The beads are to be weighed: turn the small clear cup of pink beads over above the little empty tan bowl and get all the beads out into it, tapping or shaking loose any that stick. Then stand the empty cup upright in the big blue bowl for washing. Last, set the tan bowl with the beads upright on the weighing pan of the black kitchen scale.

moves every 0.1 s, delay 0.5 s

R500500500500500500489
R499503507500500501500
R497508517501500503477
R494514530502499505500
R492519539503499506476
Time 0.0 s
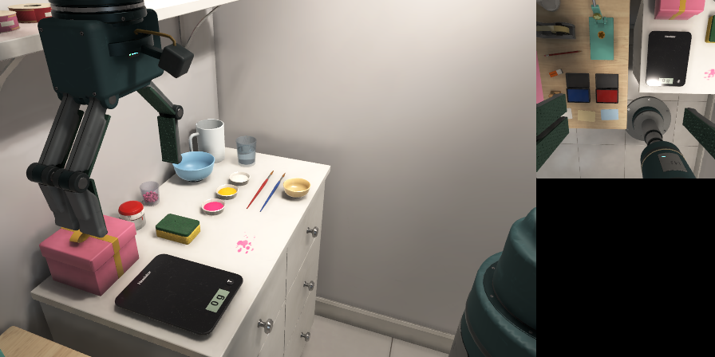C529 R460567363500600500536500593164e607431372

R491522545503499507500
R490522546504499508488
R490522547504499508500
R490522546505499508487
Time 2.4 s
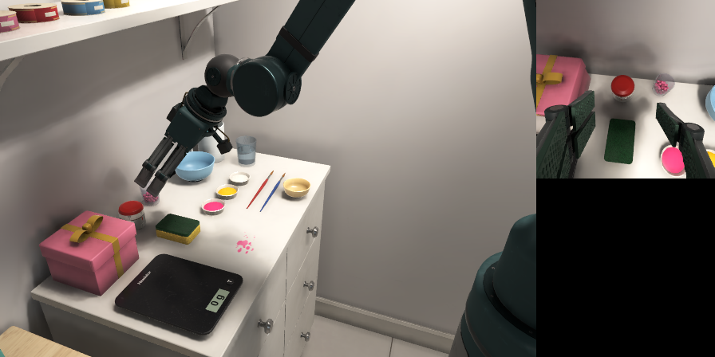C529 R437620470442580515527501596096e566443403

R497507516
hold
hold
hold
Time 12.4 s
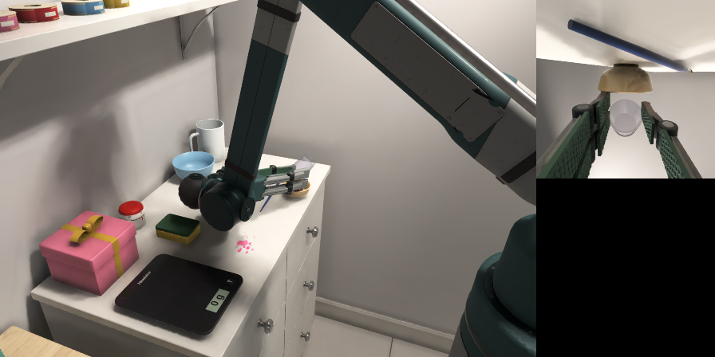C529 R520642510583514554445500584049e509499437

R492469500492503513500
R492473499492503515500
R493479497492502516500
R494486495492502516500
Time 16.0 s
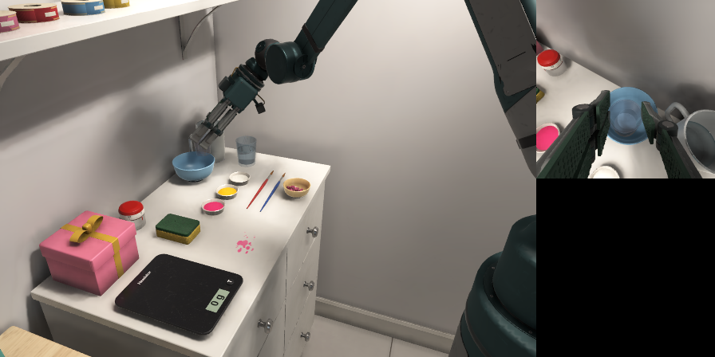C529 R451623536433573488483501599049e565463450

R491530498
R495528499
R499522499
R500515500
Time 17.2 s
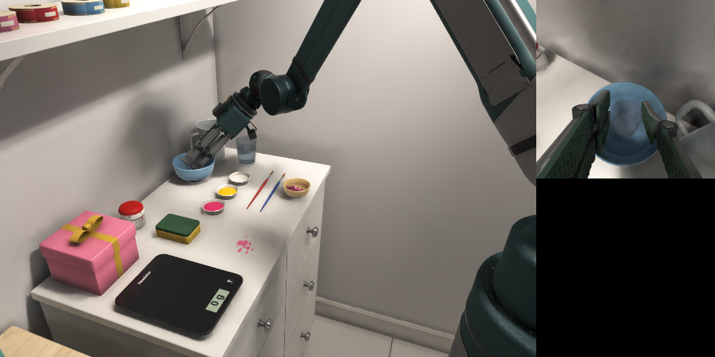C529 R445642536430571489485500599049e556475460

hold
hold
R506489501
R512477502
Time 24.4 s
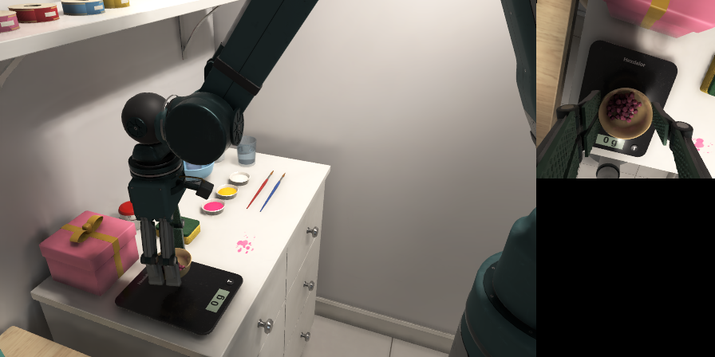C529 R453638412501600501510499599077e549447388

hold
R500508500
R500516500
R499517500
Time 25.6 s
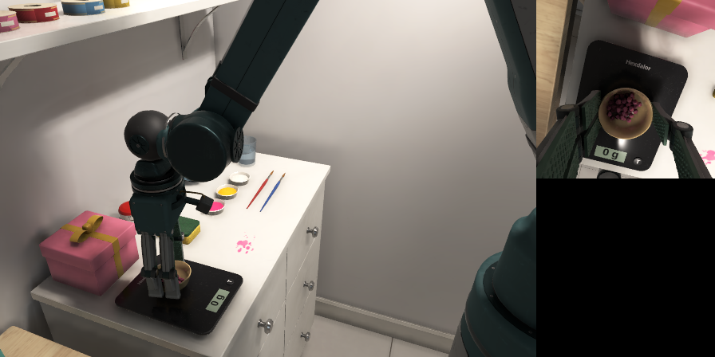C529 R452646412500600500511500599077e543451390

hold
hold
R501490500500500500512
R503478499500500500534
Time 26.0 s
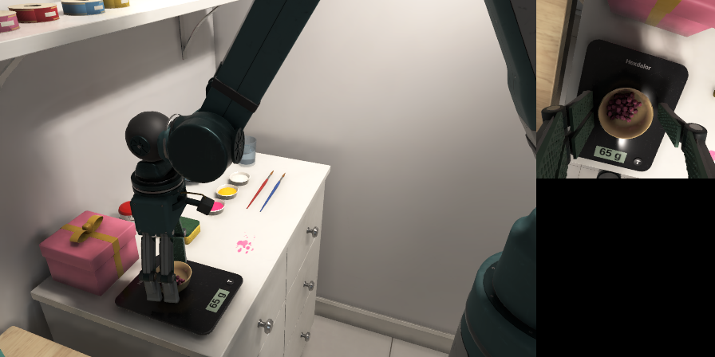C529 R453646412500600500511500599100e543451390

R510467498
R515461496500500500540
R521460495500500500533
R522464495500500500522
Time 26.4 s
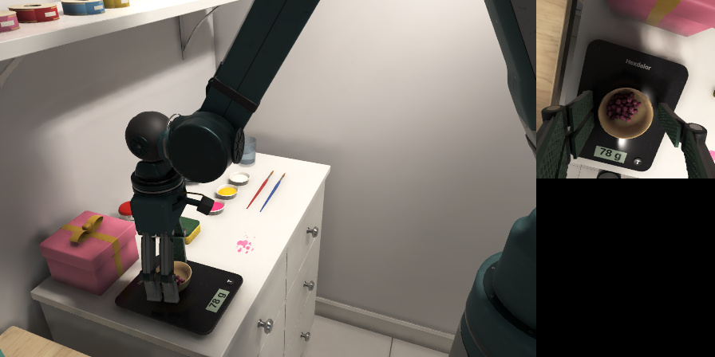C529 R453646412500600500511500599100e543451390

R518472496
R512481497
R505491498
hold
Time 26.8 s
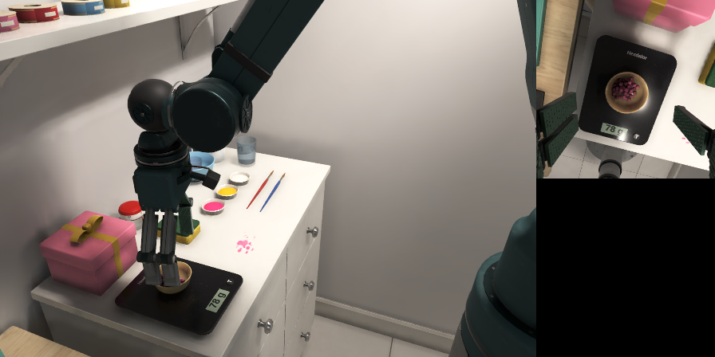C529 R458630410500600500511500599149e556444387

hold
R500500501
hold
hold
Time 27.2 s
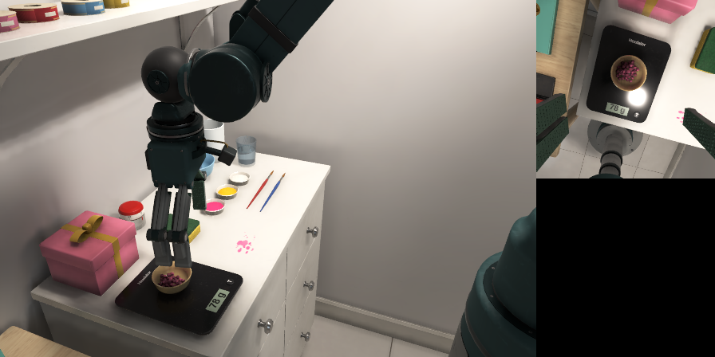C529 R465619409500600500511500599164e573438383

hold
hold
hold
hold
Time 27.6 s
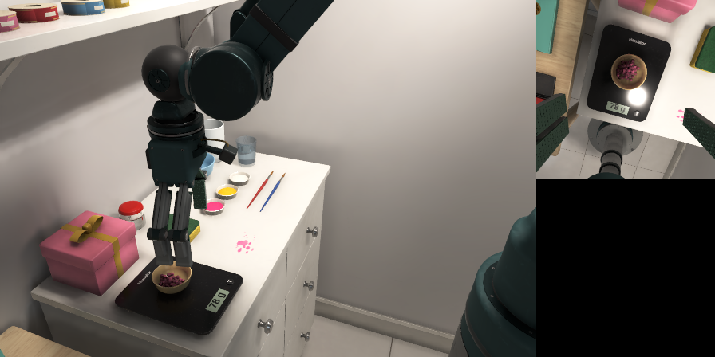C529 R465619409500600500510500599164e573437383

hold
hold
hold
hold
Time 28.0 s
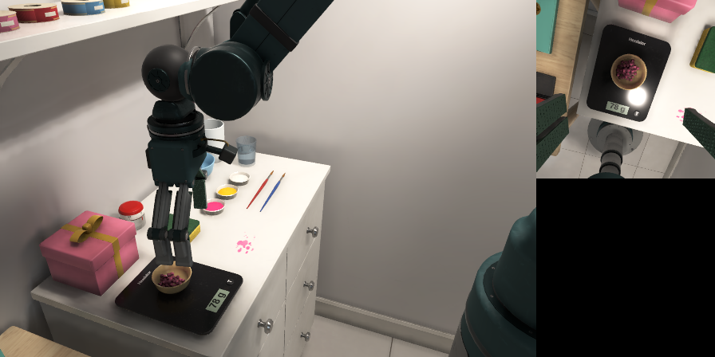C529 R465619409500600500511500599164e573437383

hold
hold
hold
hold
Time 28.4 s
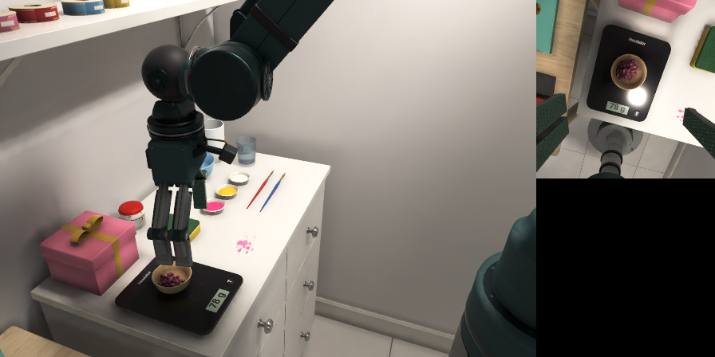C529 R465619409500600500511500599164e573437383

done
